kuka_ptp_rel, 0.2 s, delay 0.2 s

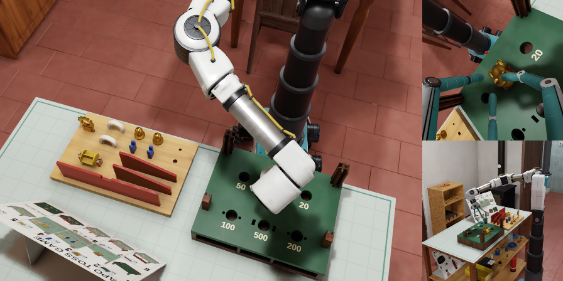R joints 75 25 -94 71 110 -93 53, 509 -113 185, -54 14 -83, 83 -10 -56, 37, tips 0 -25 199, 21 12 199, -21 12 199. Torso joints 537. Base. Camera 1062 -275 1241, -53 -2 -85, -7 100 2

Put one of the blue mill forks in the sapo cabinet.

PTP_REL {A1 1.49, A2 4.85, A3 0.01, A4 8.77, A5 -4.55, A6 2.42, A7 -2.07}
GRIP(26.4)
SET_thumb({thumb_x 0.0, thumb_y 1.7, thumb_z -1.2})
SET_index({index_x -1.0, index_y -0.1, index_z -0.5})
SET_middle({middle_x 1.0, middle_y -1.1, middle_z -0.6})
